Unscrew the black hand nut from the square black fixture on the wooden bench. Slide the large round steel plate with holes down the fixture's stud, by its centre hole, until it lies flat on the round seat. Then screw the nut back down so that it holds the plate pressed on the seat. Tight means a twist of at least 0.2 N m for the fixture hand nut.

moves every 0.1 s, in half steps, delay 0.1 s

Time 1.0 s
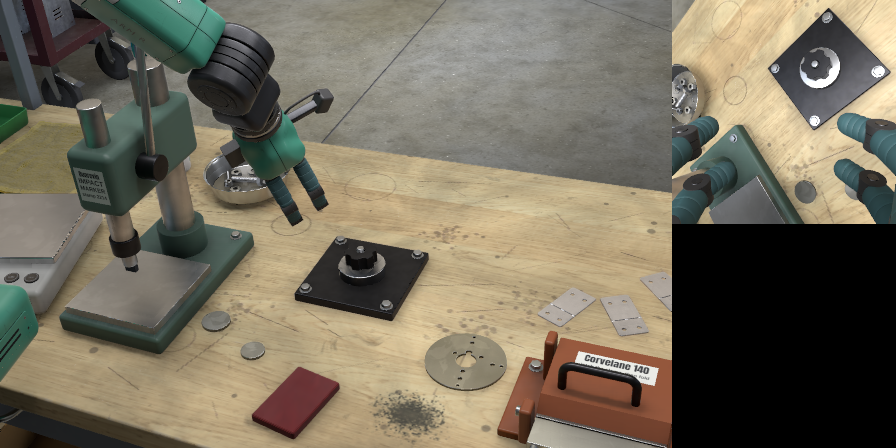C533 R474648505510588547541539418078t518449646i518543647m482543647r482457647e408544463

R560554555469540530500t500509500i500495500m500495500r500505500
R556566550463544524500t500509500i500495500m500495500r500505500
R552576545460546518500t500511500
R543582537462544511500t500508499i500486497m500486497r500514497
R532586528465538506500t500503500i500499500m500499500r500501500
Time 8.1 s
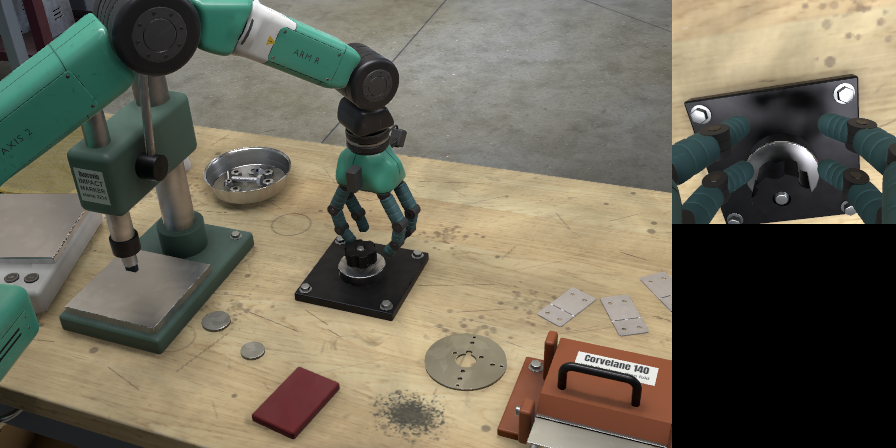C533 R500686527500600500585500447045t518469646i518531646m482532647r482469647e439587496

R446496402501504498500
R433498403500506500500m500501500r500511499
R444502462499504502500r500507499
R465500532500504500500t499508499i500501500r500502500
R501500584498504499500t500503500
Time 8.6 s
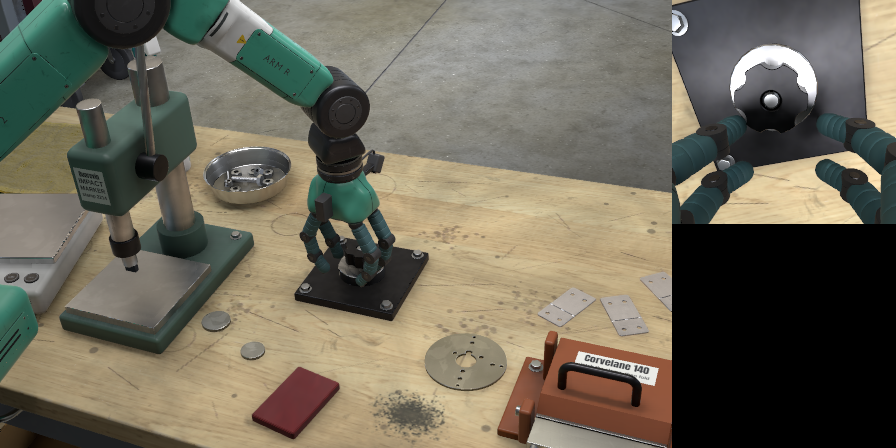C533 R488686512500600501582500443046t518468646i518530647m482531646r482470646e435574488

R541500592497506501500t500501500
R572502565499506502500t500499500i500492499
R583502534
R557502508502502501500i500498500m500493500
Rm500498500
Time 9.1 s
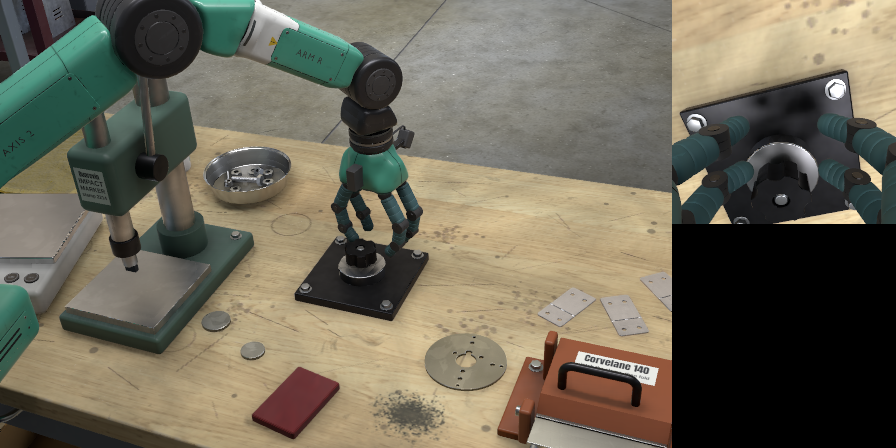C533 R501686527499600499580500440046t518469646i518531646m482532647r482469647e440588496

R503498499501500498500
hold
hold
R478500460500502500500
R452500422500504500500
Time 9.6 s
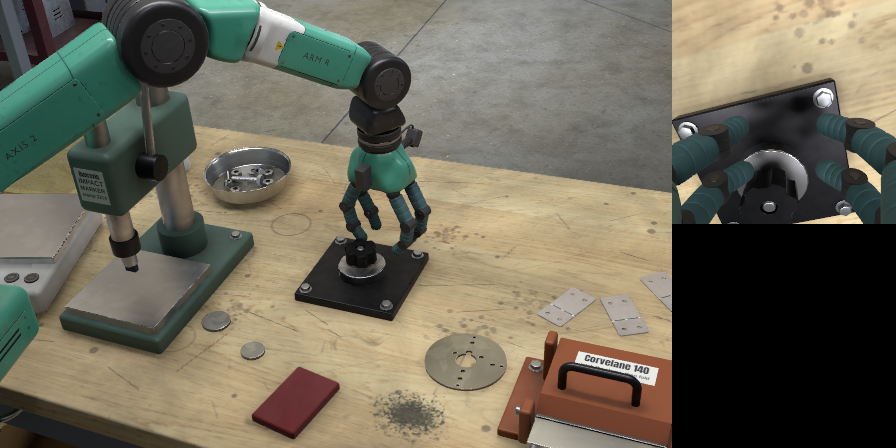C533 R502686527500600500580500440046t518469646i518530647m482531647r482469647e441590496

R429498403500506500500
R428500416500506500500r500511499
R444502476t499507499
R472500544499504502500t500507500r500501500
R516500586497504501500t500502500
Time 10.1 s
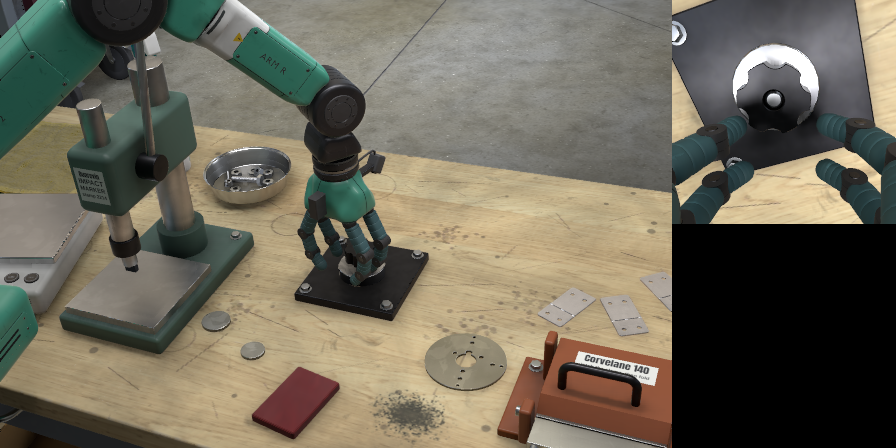C533 R487685513500600501577500436046t518468646i518530647m482531647r482470647e435574488

R555500585500506500500i500499500
R579502555500506500500t500499500i500492499
R578502519m500492499
R529502466500504500500i500499500
R469498426503506499500m500498500
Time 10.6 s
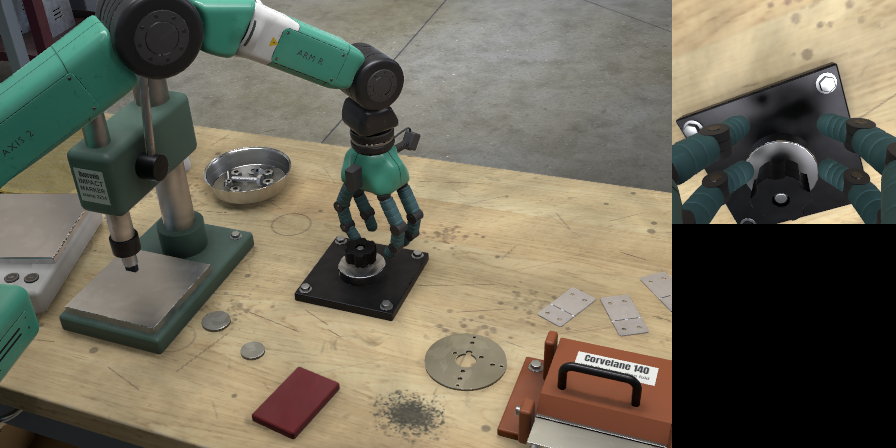C533 R501686525500600499574500432045t518469647i518530647m482532646r482469647e440588496

R426496411500506500500
R418498424500504500500r500512499
R441500484499504502500
R475500546500504500500t499506499r500502500
R524500582498504499500t500502500
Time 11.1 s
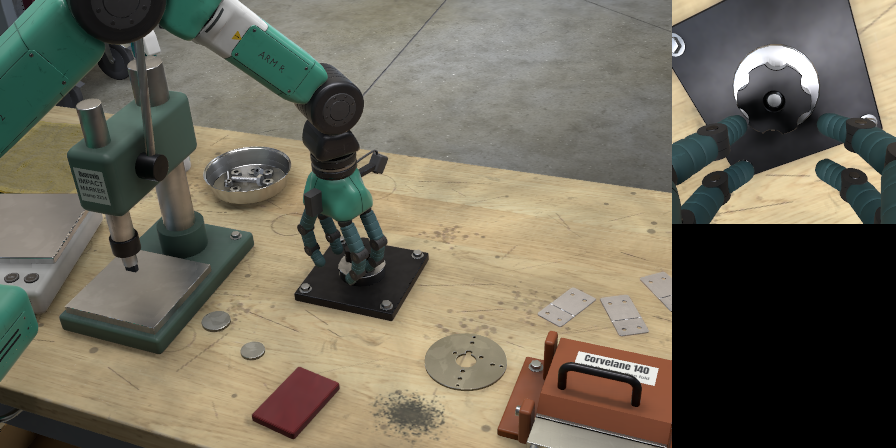C533 R486685514500600501570500428047t518468647i518531647m482531647r482470647e434573488

R563502580500506500500r500499500
R583502548i500492499
R579502510502504501500
R524502463500506500500i500499500m500494500
R461498430501506498500m500498500
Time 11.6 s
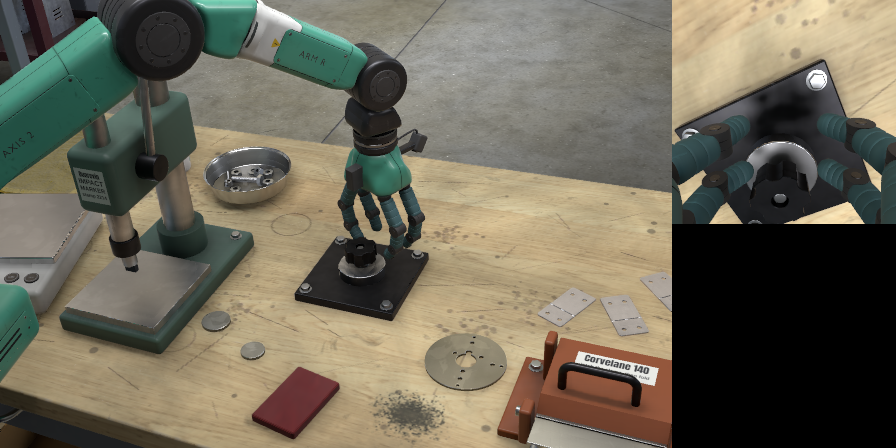C533 R502685525499600500566500425045t519470647i518531647m482532647r482469647e440588495

R417494419501504498500
R409498430500504500500r500512499
R438500486499504502500
R482500548497504501500t499506499m500501500r500502500
R531500581497504501500t500502500
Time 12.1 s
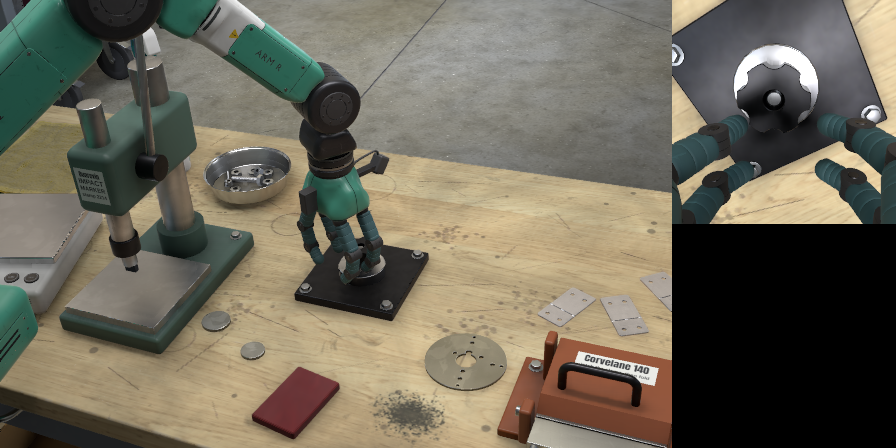C533 R486685514500600501563500422046t519469647i518531647m482530647r482470647e434573489

R569502574499506502500t500500499r500499500
R587502539502504501500t500499500i500492499
R582502502503504499500m500492499
R520502461501504498500i500499500m500493499
R455498433501506498500m500498500
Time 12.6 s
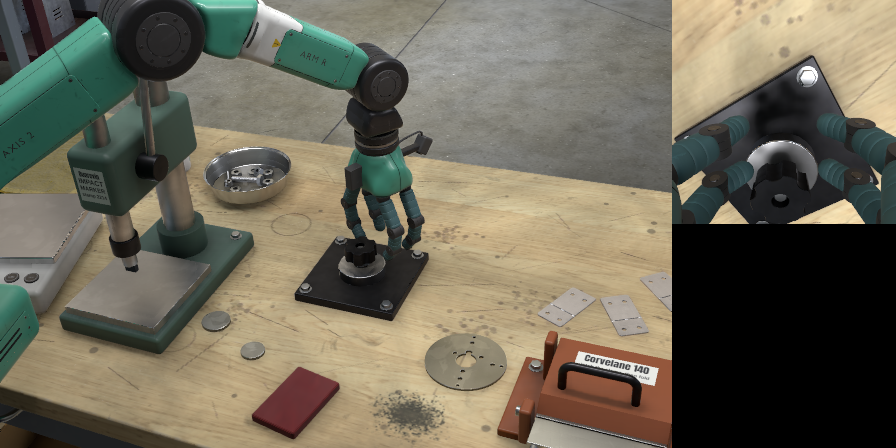C533 R502685524500600500559500419045t518469647i518530647m482532647r482469647e441588495

R410494429500506500500
R405498440500504500500r500511499
R438500494499504502500
R485498550499504502500t499507499r500502500
R541500578499506502500t500502500
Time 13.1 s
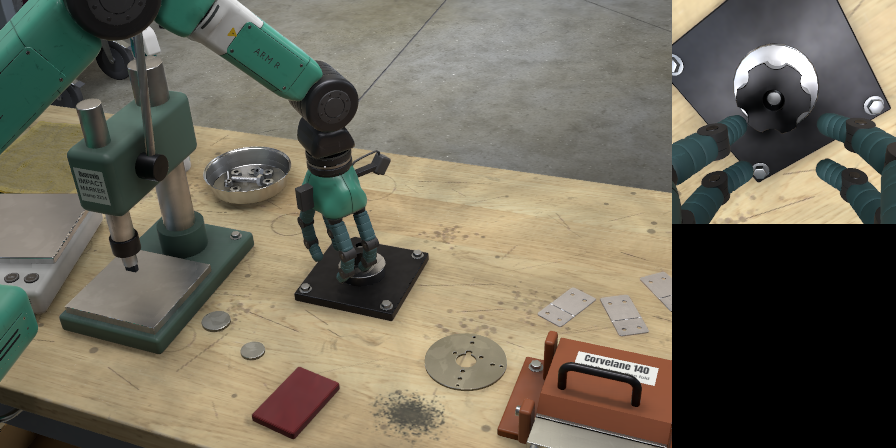C533 R485684515500600501555500416047t518468647i518531647m482531647r482469647e433572489

R576502567
R591502529500504500500i500492499
R585502500501504498500m500492499
R552502486i500499500m500493499
Rm500498500
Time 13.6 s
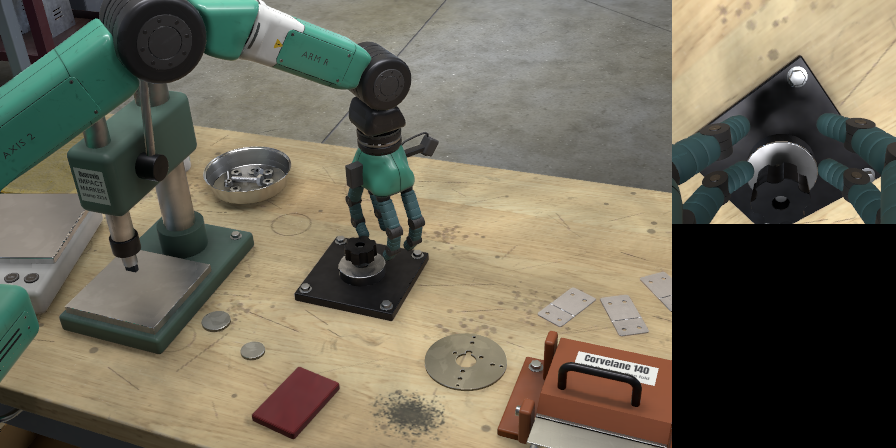C533 R503685524500600500551500414045t518469647i518530647m482532647r482469647e441588494

R501498498
hold
hold
hold
R463500472500502500500
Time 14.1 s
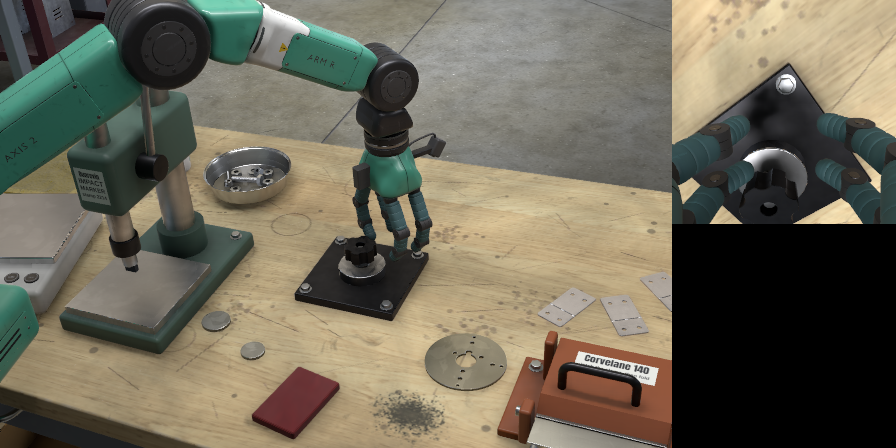C533 R504684523500600500551500414045t518469647i518531647m482531647r482469647e442590494

R426500446500506500500
R399496436500506500500r500501500
R400498448500504500500r500511499
R437502498499504502500
R491500551499506502500t499508499r500502500
